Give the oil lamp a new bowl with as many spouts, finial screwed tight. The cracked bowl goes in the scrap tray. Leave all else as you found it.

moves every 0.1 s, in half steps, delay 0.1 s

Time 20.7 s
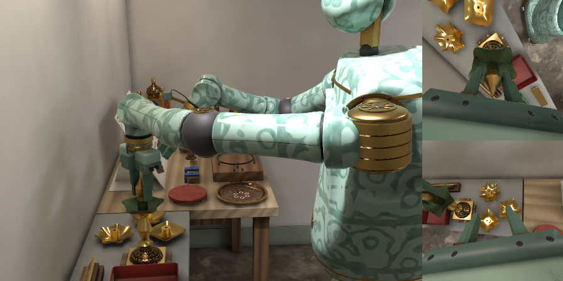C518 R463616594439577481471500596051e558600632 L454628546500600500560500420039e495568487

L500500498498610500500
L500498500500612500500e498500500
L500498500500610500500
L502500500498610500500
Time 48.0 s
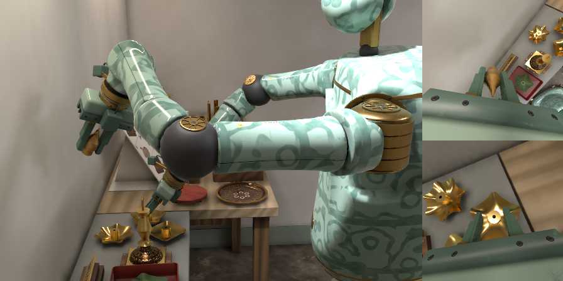C518 R447667603437577508512500599041e533579622 L433583507449584520581538545029e490558434

hold
hold
R502498498500500500460
hold
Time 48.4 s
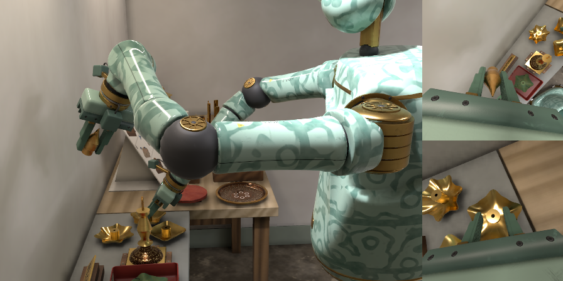C518 R447669603437577508512500599041e533580621 L433583507449584520581538545029e490558434

hold
hold
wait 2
R502492500
R500482500
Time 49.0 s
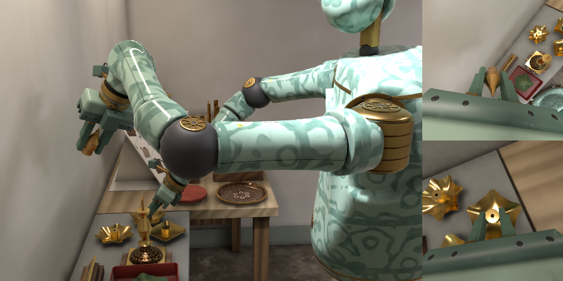C518 R447669603437577508512500599025e533580621 L433583507449584520581538545029e490558434

R500464500
R501450496
R504440476500496500500
R504436452500490500500e493450503
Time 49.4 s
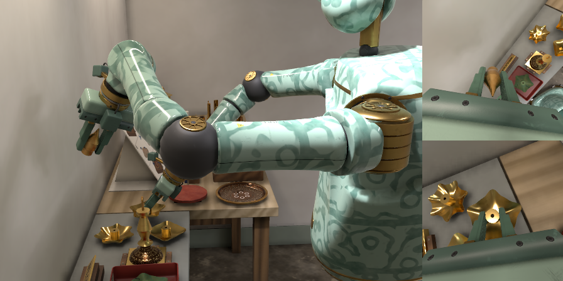C518 R448662602437577508512500599025e534576623 L433583507449584520581538545029e490558434

R505430434502486500500
R506424424502486498500
R507420420502484498500
R509422422500484500500e490444488
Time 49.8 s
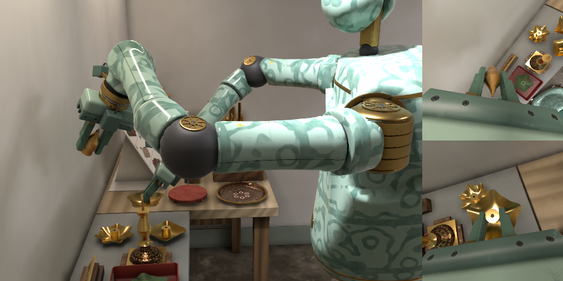C518 R449647588437578502502499600025e532565623 L433583507449584520581538545029e490558434

R509422422500484500500e487444482
R507420422502484500500e487444478
R507422420502484500500e488444474
R507426418502482500500e488448472
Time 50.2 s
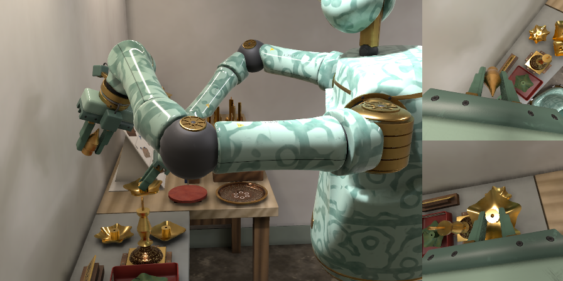C518 R451630572437578496490497599025e530553620 L433583507449584520581538545029e490558434

R508434412502482502500e485460467
R509446408500482502500e484470463
R508464410500482502500e480476458
R509486422502484502500
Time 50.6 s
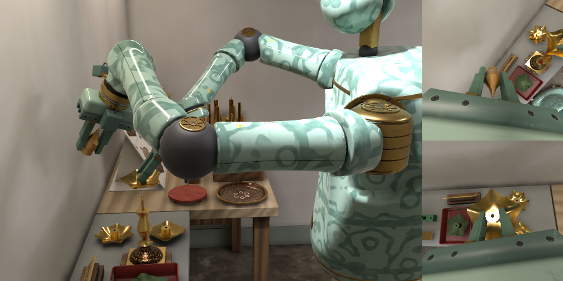C518 R452618553438578488477496597025e526544613 L433583507449584520581538545029e490558434

R505508454502490502500
R503518484
R502512498498498500500
hold
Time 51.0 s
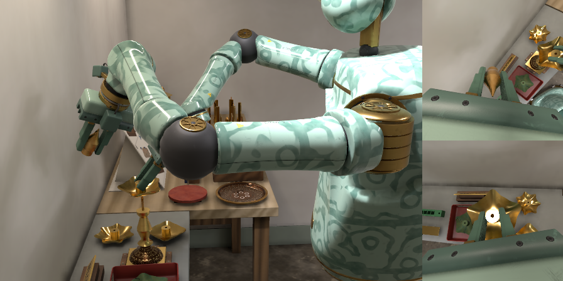C518 R453620545438577485471495596025e523544607 L433583507449584520581538545029e490558434

hold
hold
R502504500
R504510501
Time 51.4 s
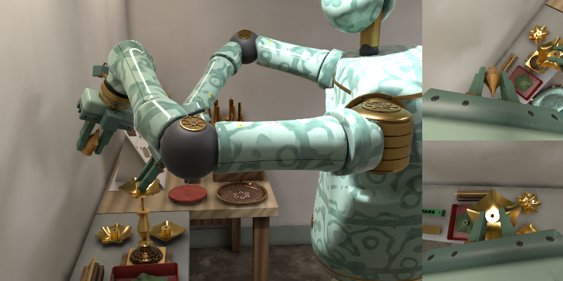C518 R453620545438577484471496596025e523545607 L433583507449584520581538545029e490558434

R504510501
R502510500
R502510500
R502510500
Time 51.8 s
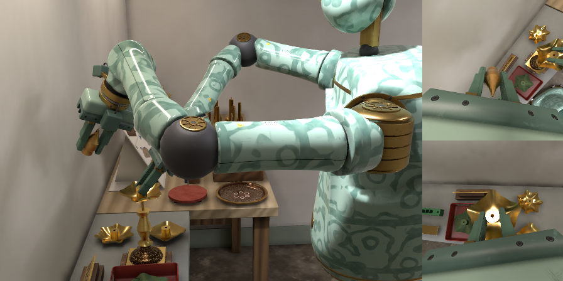C518 R454624545439577484471496596025e523547607 L433583507449584520581538545029e490558434

hold
hold
hold
R503500496
R503504494
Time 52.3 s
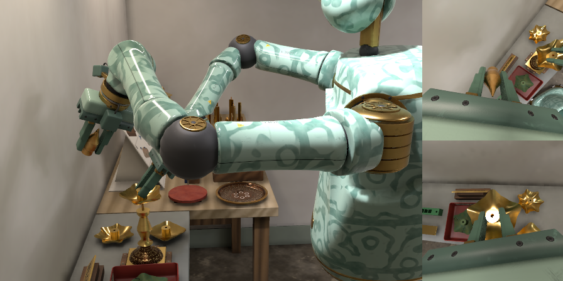C518 R453625545439577484471496596025e522548607 L433583507449584520581538545029e490558434

R503508496
R505512497
R505514497
R502514498
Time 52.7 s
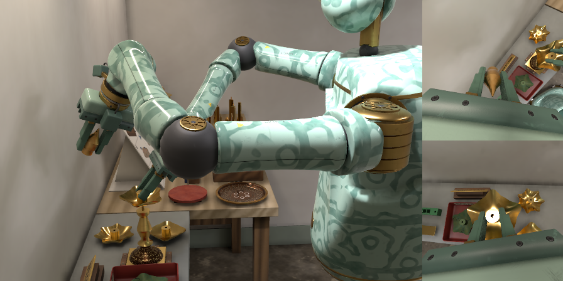C518 R454627545438577485471496596025e522549607 L433583507449584520581538545029e490558434

R502516500496500499500
R502518500494500499500
R502516502494500499500e500510502
R502512502e500508502
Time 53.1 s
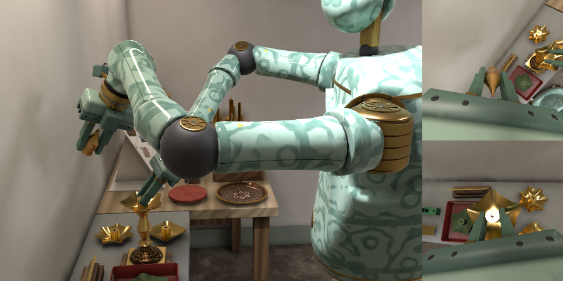C518 R454631545439577483471498596025e522553607 L433583507449584520581538545029e490558434

R502506500e500508502
R502504500500500500500e500504500
hold
hold
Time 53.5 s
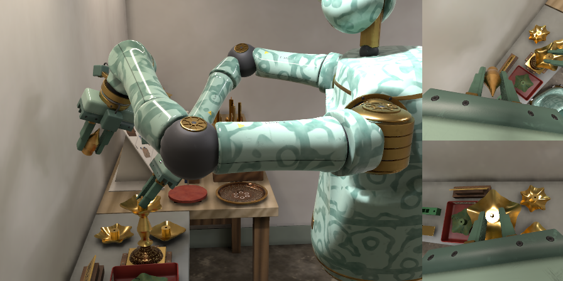C518 R453632545439577482471500596025e522554608 L433583507449584520581538545029e490558434

R502506500500500498514
hold
hold
hold
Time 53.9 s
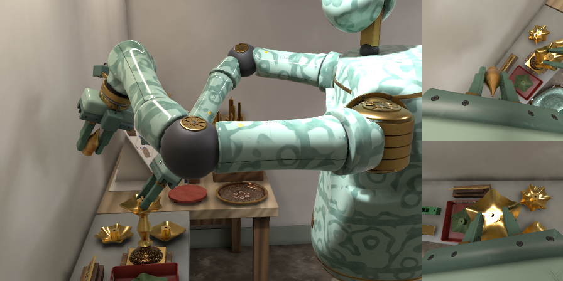C518 R454633545439577481471500596039e522554608 L433583507449584520581538545029e490558434

L504498501
R502490500 L507504507500498498500
R502480500 L510512516501494492500
R500466500 L517524531501490484500
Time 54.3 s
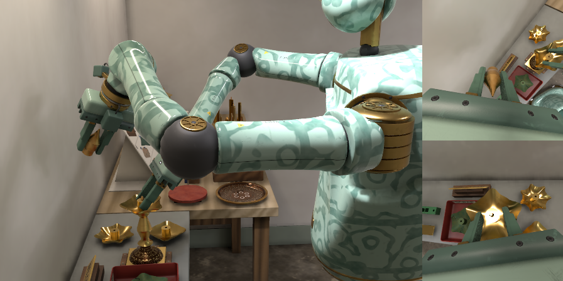C518 R454632545439577482471500596039e522554608 L433583508450584520581538545029e490558434

R502454502500500500505 L527536545499486480500
R503444517 L532544554500482476500
R509446534500500500514 L535546558500478474500
R514462563e537470549 L535548560498478473500
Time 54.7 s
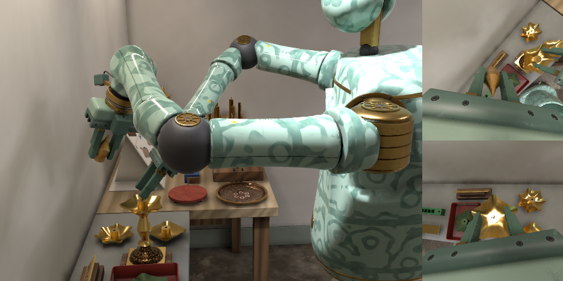C518 R454623547439577482471500596044e524548610 L438591517461591516580525554029e488559445

R520480588500500500514e549480561 L537548561498478475500
R524490601e558490568 L537548561496476475500
R524494603500500500513 L535548560496476475500
R524494603e568516570 L535546560496478475500
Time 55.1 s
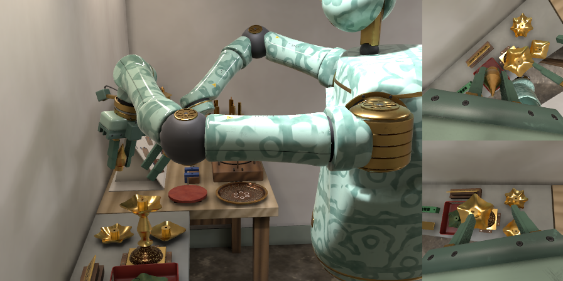C518 R457618563439577481471500596072e534543622 L445602530478597509574511567029e488562461

R522492601500500500511e570524566 L535544558494478477500
R524494591e566524555 L532546552493478479500
R520494578500500500504e556520542 L527542545495482483500
R513496557 L516538527496490489500
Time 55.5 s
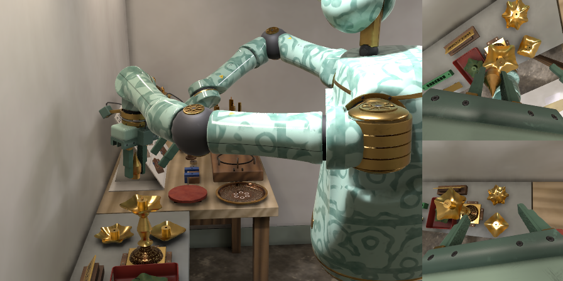C518 R462616585439577481470500596096e548547636 L452612542495600502563502578029e492565480

R507496534 L505526509498496498500
R504496515
L501502496
hold
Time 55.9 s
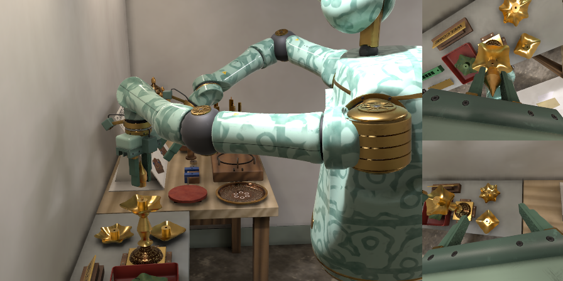C518 R463616593439577481470500596100e555549640 L454619546500600500559500581029e495567486

L502498500
L500500500
L500510500
L500522502
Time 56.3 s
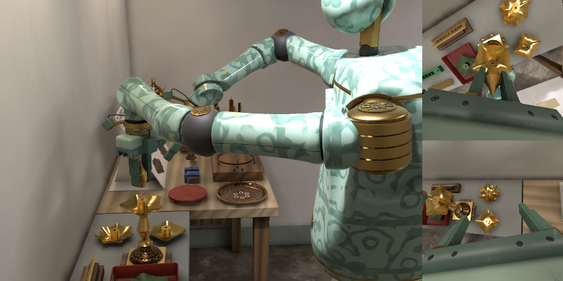C518 R463616594439577481471500596100e555549640 L454619546499600500559500581029e495567486

L500526502
L500524500
L500520498
L500514498
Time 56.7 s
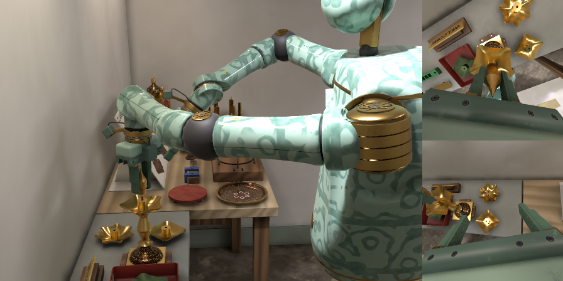C518 R463616594439577481471500596100e555549640 L454624546500600500559500581029e496570487

L502510500
L502514500
L502514500500500498500
hold
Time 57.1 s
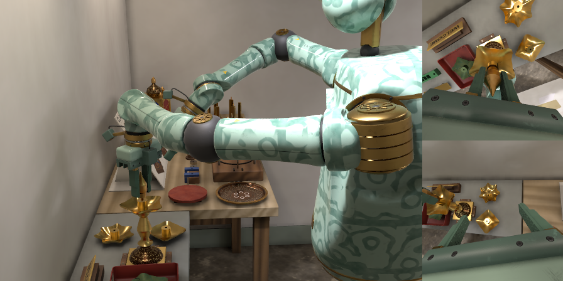C518 R464615593439577481471500596100e555549640 L454626546499600500559501581029e496571487

hold
hold
L502508500
L502502500
L500502500
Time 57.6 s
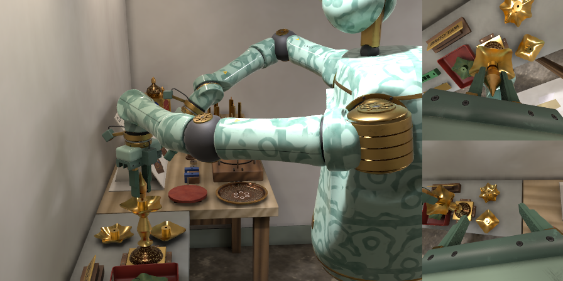C518 R464616593439577481471500596100e555549640 L454626546499600500559500581029e496571488

hold
hold
L500502498
L502502498
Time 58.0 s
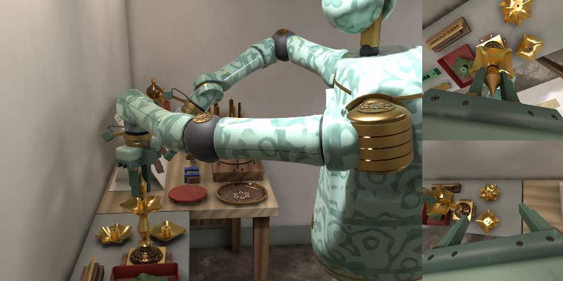C518 R464616594439577481471500596100e555549640 L454626546500600500559500581029e496571488

L504502499
hold
L506502501
L501498504
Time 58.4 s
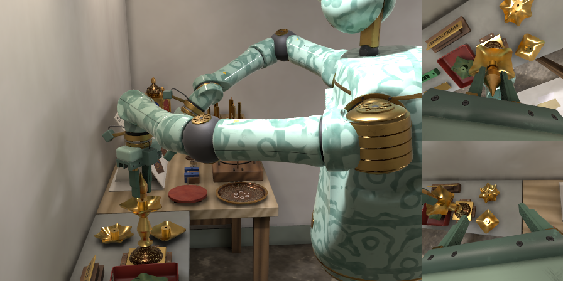C518 R463616594439577481471500596100e555549640 L454626546500600500559500581029e496572487

L499496506
L497496504
R500500500 L495496503
L494496501
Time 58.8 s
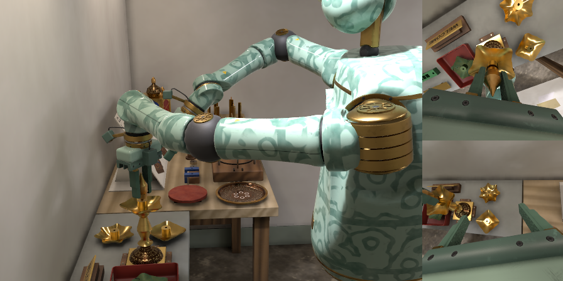C518 R464616593439577481471500596100e555549640 L454627546500600499558500581029e497571488

L494496497
L497496495
L501496496
L504498499
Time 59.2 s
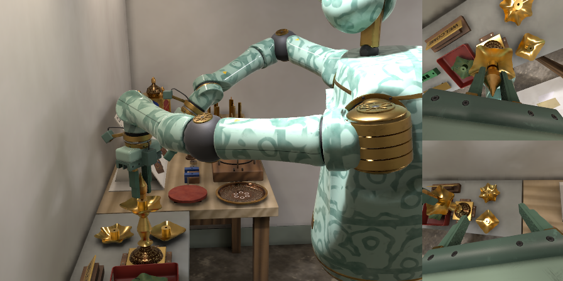C518 R464616594439577481471500596100e555549640 L454626546501600500559500581029e496571487

L506498501
L505498505
L503498507
L501502504
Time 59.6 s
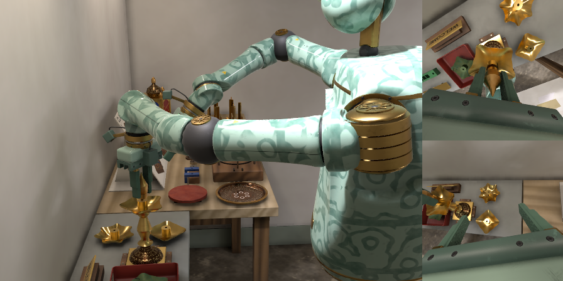C518 R463616593439577481471500596100e554549640 L454627546500600500559500581029e496572487

L498508502
hold
L500502500
hold
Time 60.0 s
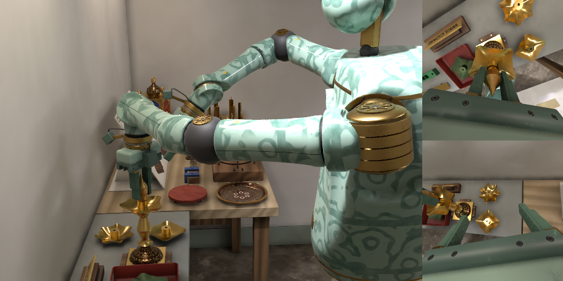C518 R464616593439577481471500596100e554549640 L454627546500600500558500581029e496572488

hold
L500502502500546500500
L500502502500592500500
L500502502498612500500
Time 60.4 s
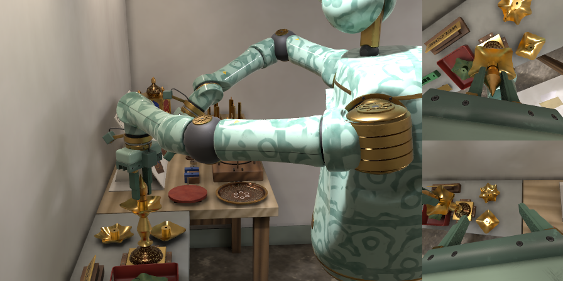C518 R464616593439577481471500596100e555549640 L454627546500600500568500573029e496572487

L500502502498614500500
L500502502498614500500
L500502502498614500500
L500502500498614500500
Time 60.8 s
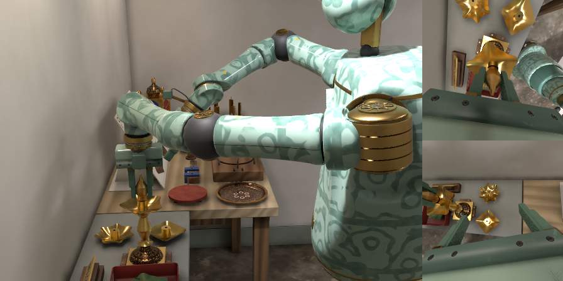C518 R464616593439577481471500596100e555549640 L454627546500600500600500500029e496570488

L500502500498614500500
L500502500498612500500
L500502502498614500500
L498502502498614500500
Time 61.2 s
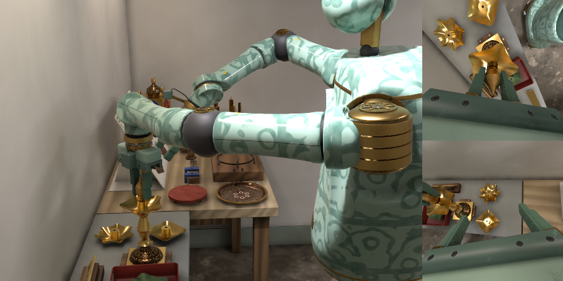C518 R464616593439577481471500596100e555549640 L454627546500600500567500426029e496568487

L498502502498614500500
L498502502498614502500
L498502500498614502500
L498502500498614502500
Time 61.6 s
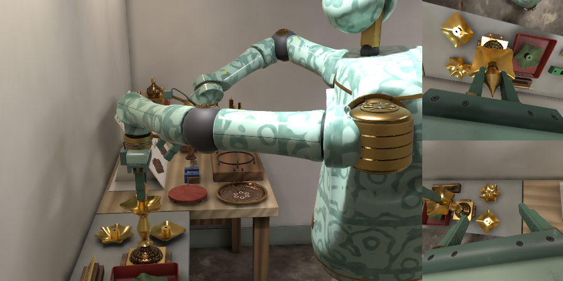C518 R464616593439577481471500596100e555549640 L454627546500600501491501400029e496566487

L498502502498614502500
L498502502498614502500
L498502502498614502500
L498502502498614502500
